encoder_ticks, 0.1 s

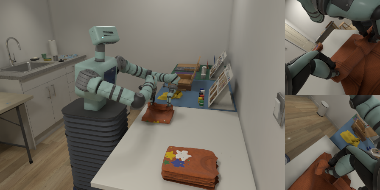R joints 77 8 -67 91 89 -85 29, 349 172 74, 0 -18 -98, 1 98 -18, 3, tips 12 25 105, 18 39 104, 5 41 106. L joints 46 53 -34 96 125 -83 -34, 477 162 76, 0 -17 -99, 2 99 -17, 1, tips 13 -31 105, 18 -45 105, 5 -45 106. Torso joints 226. Base. Camera 707 -1239 690, -27 90 -35, 96 28 -3
2926,2137,1286,3088,3063,1084,2376,3,12,25,105,18,39,104,5,41,106,2566,2650,1659,3139,3473,1108,1667,1,13,-31,105,18,-45,105,5,-45,106,226,0,0,2048

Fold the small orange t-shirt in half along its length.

2913,2142,1284,3094,3049,1095,2369,0,16,57,90,15,21,94,4,31,99,2565,2645,1653,3138,3460,1111,1668,0,17,-63,89,16,-27,95,4,-34,100,226,0,0,2048
